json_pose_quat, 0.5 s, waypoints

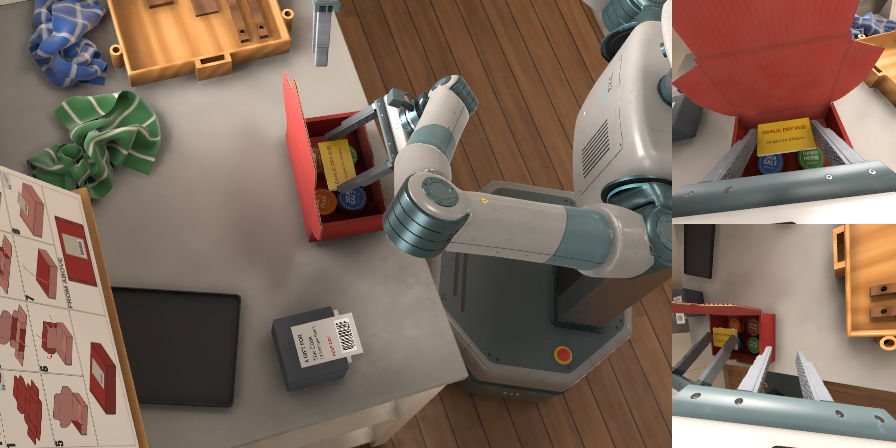R 651 -133 137, -9 46 -88, 16 -87 -47, 44. L 586 80 108, 67 23 -71, 32 -95 0, 99. Base. Camera 672 848 1616, -6 -39 -92, -99 -11 11
{"right": {"position": [0.651, -0.133, 0.137], "rotation": [0.242, -0.966, -0.089, 0.022], "gripper": 0.044}, "left": {"position": [0.586, 0.080, 0.108], "rotation": [0.063, -0.911, -0.151, -0.379], "gripper": 0.099}, "base": [0.000, 0.000, 0.000]}

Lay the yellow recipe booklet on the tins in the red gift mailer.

{"right": {"position": [0.652, -0.133, 0.136], "rotation": [0.242, -0.966, -0.089, 0.023]}, "left": {"position": [0.588, 0.076, 0.052], "rotation": [0.064, -0.911, -0.151, -0.378], "gripper": 0.086}}
